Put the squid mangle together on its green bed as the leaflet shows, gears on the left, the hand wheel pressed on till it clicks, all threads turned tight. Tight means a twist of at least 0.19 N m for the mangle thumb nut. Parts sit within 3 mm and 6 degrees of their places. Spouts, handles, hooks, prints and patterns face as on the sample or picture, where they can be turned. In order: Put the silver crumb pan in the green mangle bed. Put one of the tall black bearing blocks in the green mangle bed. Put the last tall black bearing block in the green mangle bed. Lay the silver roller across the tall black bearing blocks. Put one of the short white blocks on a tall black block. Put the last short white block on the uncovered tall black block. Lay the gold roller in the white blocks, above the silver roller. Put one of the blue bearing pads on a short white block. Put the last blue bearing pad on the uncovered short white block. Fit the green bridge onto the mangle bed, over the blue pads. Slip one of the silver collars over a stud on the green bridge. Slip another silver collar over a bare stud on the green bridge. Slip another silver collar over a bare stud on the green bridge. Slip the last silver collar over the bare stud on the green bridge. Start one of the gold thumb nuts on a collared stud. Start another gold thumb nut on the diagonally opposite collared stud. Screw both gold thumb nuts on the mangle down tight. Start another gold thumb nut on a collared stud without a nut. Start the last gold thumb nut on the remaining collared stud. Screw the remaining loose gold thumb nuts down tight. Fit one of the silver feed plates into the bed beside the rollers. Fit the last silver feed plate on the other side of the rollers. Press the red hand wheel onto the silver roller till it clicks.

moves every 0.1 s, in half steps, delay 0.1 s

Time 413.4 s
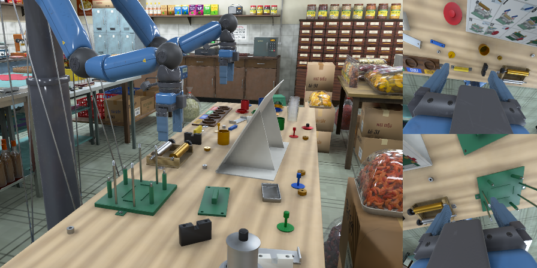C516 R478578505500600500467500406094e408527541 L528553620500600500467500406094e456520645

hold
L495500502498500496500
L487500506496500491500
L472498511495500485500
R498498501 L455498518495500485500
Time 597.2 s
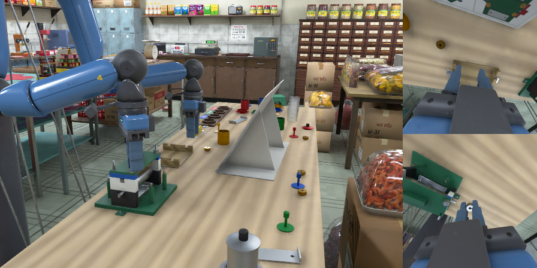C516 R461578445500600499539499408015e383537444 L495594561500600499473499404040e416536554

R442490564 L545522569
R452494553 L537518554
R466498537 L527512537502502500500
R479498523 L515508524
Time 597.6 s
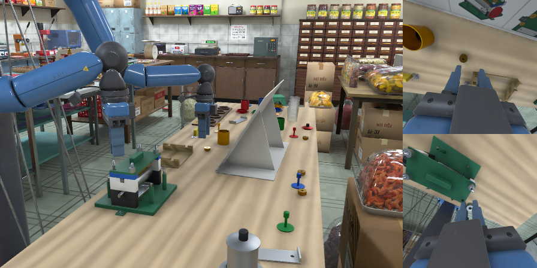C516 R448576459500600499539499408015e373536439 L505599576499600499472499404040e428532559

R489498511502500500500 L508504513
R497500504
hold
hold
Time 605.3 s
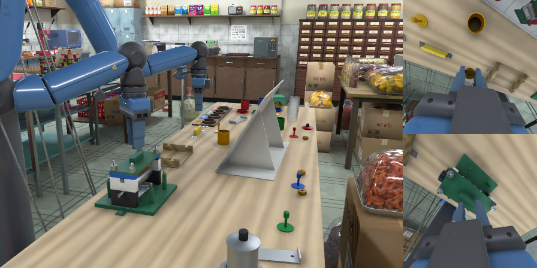C516 R459576481500600500556500417027e391535442 L497579608500600500496500400023e425531574

B520510571
B519510568
B518509561
B515507551
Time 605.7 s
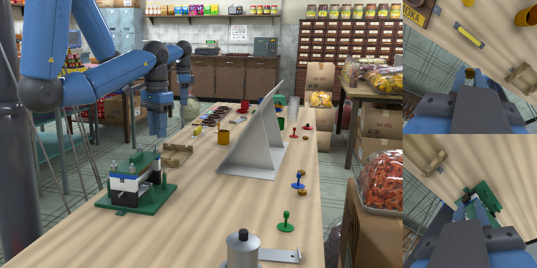C516 R470576504500600500573500432027e412535451 L480579636500600500518500402023e417531588

B511505539
B507503526
B503501512
hold
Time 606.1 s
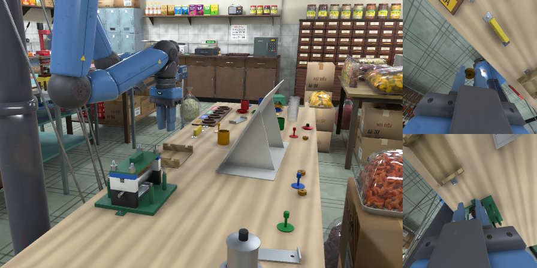C516 R474577519500600500581500441027e423535459 L467580651500600500530500405023e411531595

hold
hold
hold
hold
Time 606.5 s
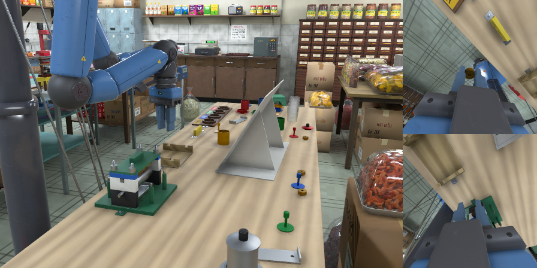C516 R474576518500600500581500442027e424535459 L466579650500600500530500405023e410531595

R499502502 L499504502
R500514500e500514500 L500514500e500514500
R499530497e500532500 L499528497e500532500
R499544497e500542500 L499542497e500542500
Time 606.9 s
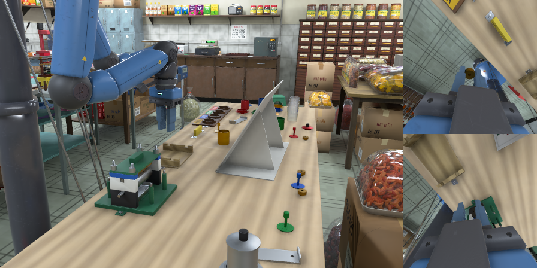C516 R474578519500600500581500442027e424536459 L466581651500600500531500405023e410532595

R500548500e498542499 L500548500e500542500
R502548501e500540500 L502548501e500542500
R500538500e500542500 L500538500e500540500
R500522500e502536501 L500522500e502536501
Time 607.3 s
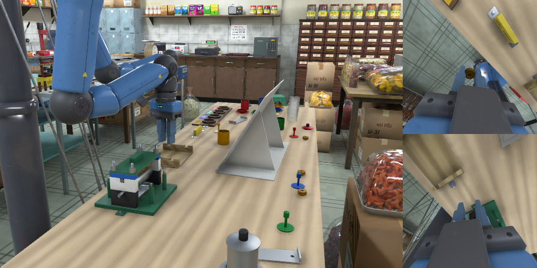C516 R474588518500600500581500442027e423545459 L466591651500600500530500405023e410541595

hold
hold
hold
hold
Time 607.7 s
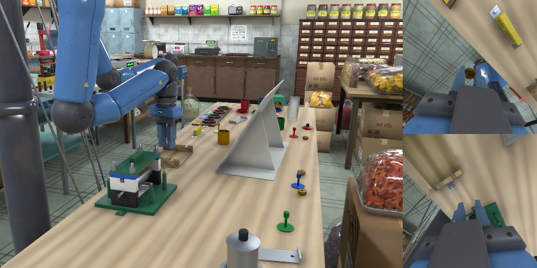C516 R474591519500600500581500442027e424550459 L467594651500600500530500405023e410546595

hold
R518502493500496500514
R541502485500492500500
R568504475500490500500
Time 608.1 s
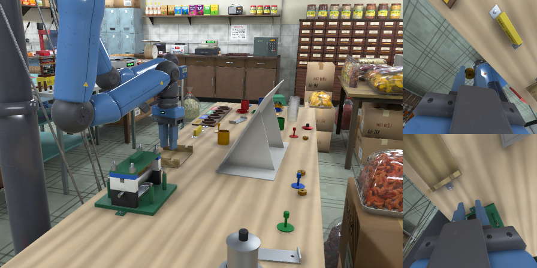C516 R477591517500600500582500443027e423550460 L466594651500600500530500405023e410545595

R590506469500486500500
R600506465500482500500
R604506463498482499500
R602506462499484497500
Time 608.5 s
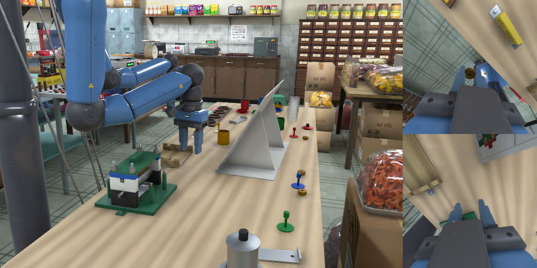C516 R493592512499600501587501451041e428552469 L466594651500600500530500405023e410545595

R601506464499482497500
R601506464499482497500
R603504464499482497500
R603504464498482499500
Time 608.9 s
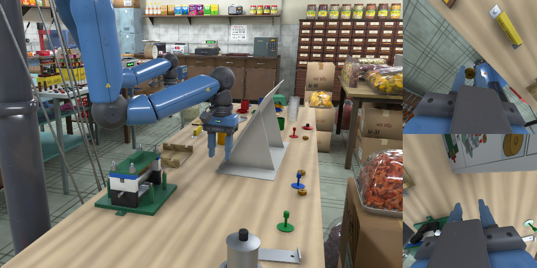C516 R518594503500600501594501465041e442552477 L466594651500600500530500405023e410545595

R603506464498482499500
R603506464501484498500
R603506464501484498500
R601506464499482497500
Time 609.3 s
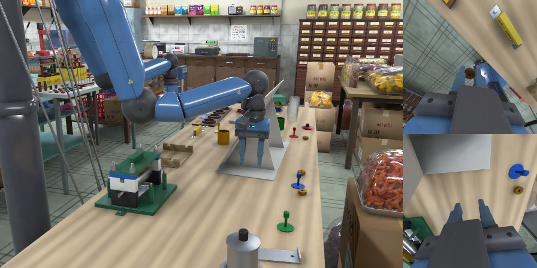C516 R541596495499600501597501477041e461549480 L467594651500600500530500405023e410545595

R601506464498482499500
R598508466498484499500
R590510469499484497500
R574512476501486498500
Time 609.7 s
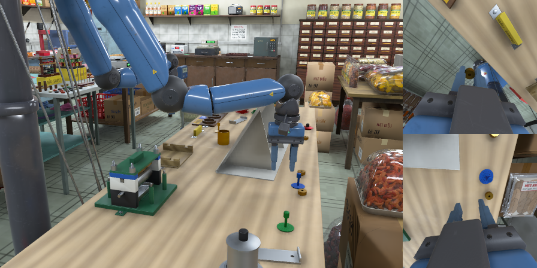C516 R562598487499600500599501490041e481542480 L467594651500600500530500405023e410545595

R556512481501490498500
R539508486499494497500
R523506493
R510502498500498500500
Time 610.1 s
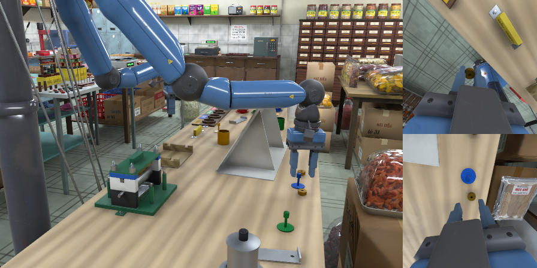C516 R573600483500600500600500497041e493533478 L467594651500600500530500405023e410545595

hold
hold
hold
R500514500501504498500
R500530500499508497500
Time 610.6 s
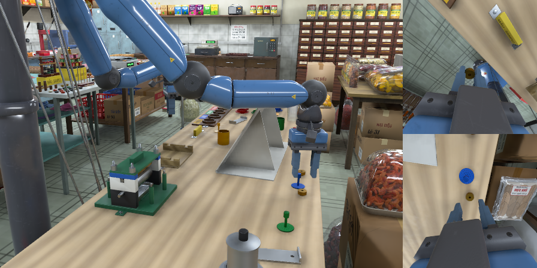C516 R574600483500600500600500497041e495532478 L467594651500600500530500405023e410545595

R499546502498512499500
R499552502500512500500
R500546500
R500532500500502500500
